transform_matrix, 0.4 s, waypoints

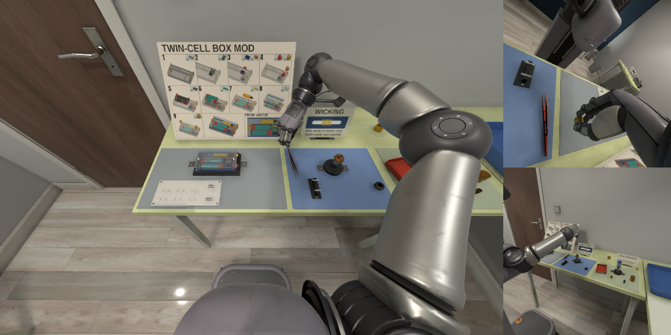R 484 -106 84, -4 3 -100, -76 64 5, 6, tips 12 27 105, 21 47 106, 5 45 105, -8 36 47. Base. Camera 124 -1 456, 58 1 -82, 1 -100 0
matrix: -0.644 -0.764 -0.037 0.484 -0.765 0.643 0.034 -0.106 -0.002 0.050 -0.999 0.084; gripper: 0.006; thumb: 0.012 0.027 0.105; index: 0.021 0.047 0.106; middle: 0.005 0.045 0.105; ring: -0.008 0.036 0.047
base: 0.000 0.000 0.000

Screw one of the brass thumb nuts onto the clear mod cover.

matrix: -0.644 -0.764 -0.037 0.484 -0.765 0.643 0.034 -0.105 -0.002 0.050 -0.999 0.084; gripper: 0.000; thumb: 0.013 0.039 0.101; index: 0.019 0.040 0.103; middle: 0.005 0.041 0.103
base: -0.015 0.114 -0.001
